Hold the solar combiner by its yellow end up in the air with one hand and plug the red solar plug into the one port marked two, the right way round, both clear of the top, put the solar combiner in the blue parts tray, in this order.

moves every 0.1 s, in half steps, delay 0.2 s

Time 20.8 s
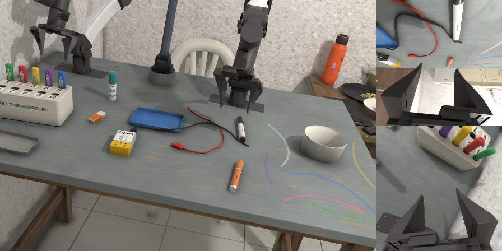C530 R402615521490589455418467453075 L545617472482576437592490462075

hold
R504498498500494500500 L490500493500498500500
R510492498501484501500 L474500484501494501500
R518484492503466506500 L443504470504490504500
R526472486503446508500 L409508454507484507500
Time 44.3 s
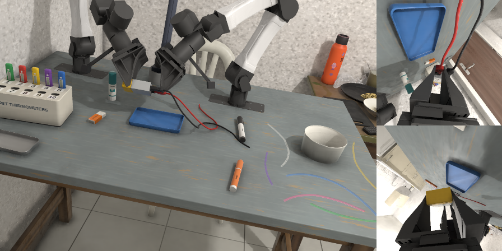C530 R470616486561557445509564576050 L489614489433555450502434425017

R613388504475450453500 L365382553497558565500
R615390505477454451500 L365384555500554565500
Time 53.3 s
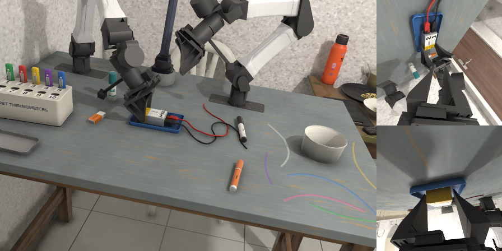C530 R482638487566575491516498599062 L503602499434556450501434425024

R460428534504498501500
R440430556
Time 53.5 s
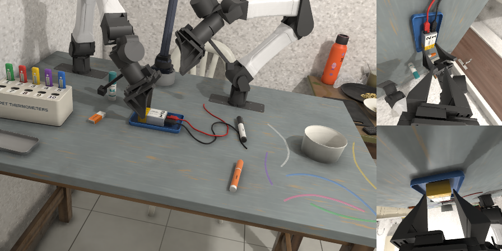C530 R482633487566574490516500599062 L503602499434556450501434425024

R427436574509496502500
R420446584
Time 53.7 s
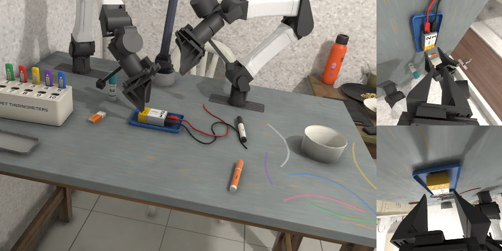C530 R480627488567574489516501599062 L503602499434556450501434425024

R424454583
R439466572
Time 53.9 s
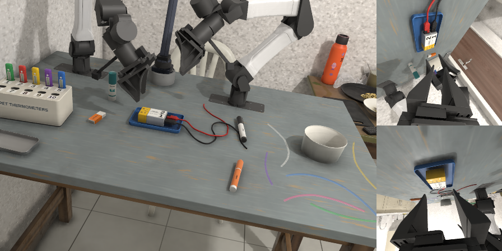C530 R474622492567573488516501599062 L503602499434556450501434425024

R456478557
R473490541509496502500
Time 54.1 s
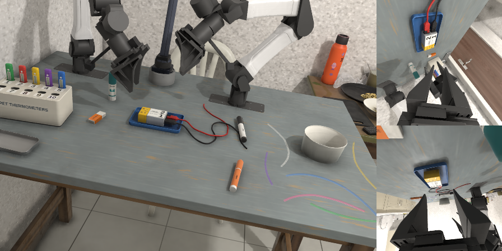C530 R469618496566574489516500599062 L503602499434556450501434425024

hold
hold
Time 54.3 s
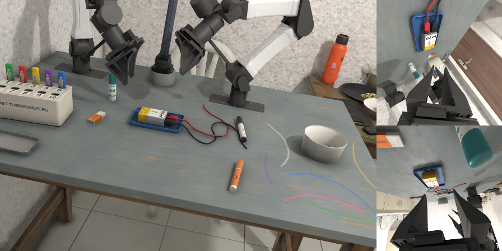C530 R466616500566574490516499599062 L503602499434556450501434425024

hold
hold
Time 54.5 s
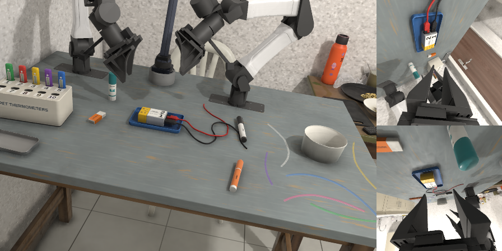C530 R465616501566575491516498599062 L503602499434556450501434425024

hold
hold
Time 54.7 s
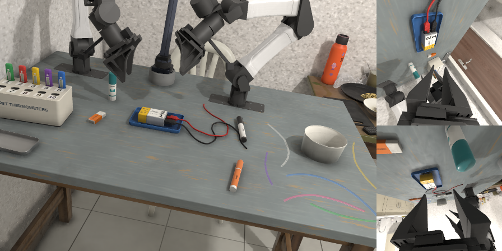C530 R464616502565575492515497599062 L503602499434556450501434425024

hold
hold
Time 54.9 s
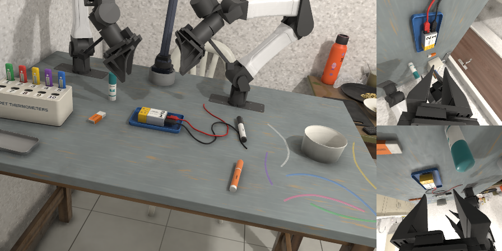C530 R464616502565575492515497599062 L503602499434556450501434425024

hold
hold
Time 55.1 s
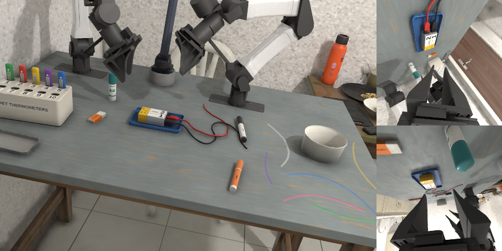C530 R464616502565575492515497599062 L503602499434556450501434425024

hold
hold
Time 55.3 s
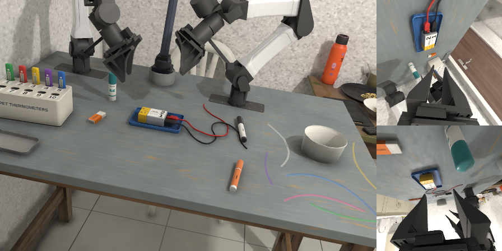C530 R464616502565575492515497599062 L503602499434556450501434425024

done
